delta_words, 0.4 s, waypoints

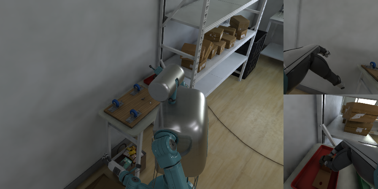R 142 1243 1817, -37 84 39, 73 0 69, 6, tips 15 33 123, 16 63 124, 7 45 62. L -152 1154 835, -12 47 88, 91 40 -9, 96, tips 15 12 123, 21 -106 124, 4 -106 125. Base. Camera 1316, 0 63 78, 100 0 0

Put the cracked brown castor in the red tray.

R down 2 open 2t500499500i500501500m500500500 B500501500
